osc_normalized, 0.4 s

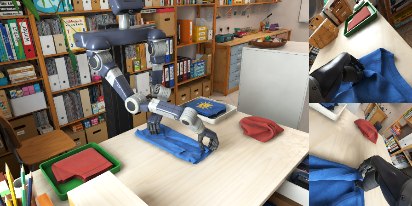R 628 38 28, 0 0 -100, 36 93 0, 25, tips 15 27 124, 21 67 125, 4 67 125, -13 67 122, -28 69 109. L 313 -44 32, -1 3 -100, -24 97 4, 0, tips 16 -43 124, 23 -56 126, 3 -46 124, -12 -47 122, -28 -49 109. Base. Camera 1236 -836 717, -69 61 -38, 68 74 -5

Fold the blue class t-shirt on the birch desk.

[-0.007, -0.154, -0.002, -0.001, 0.001, 0.030, 0.48, 0.000, 0.000, 0.000, 0.000, 0.000, 0.000, 0.000, 0.000, 0.000, 0.000, 0.000, 0.000, 0.000, 0.000, 0.000, 0.000, 0.000, 0.000, 0.000, 0.000, 0.000, 1.00, 0.000, 0.000, 0.000, 0.000, 0.000, 0.000, 0.000, 0.000, 0.000, 0.000, 0.000, 0.000, 0.000, 0.000, 0.000, 0.000, 0.000, 0.000]
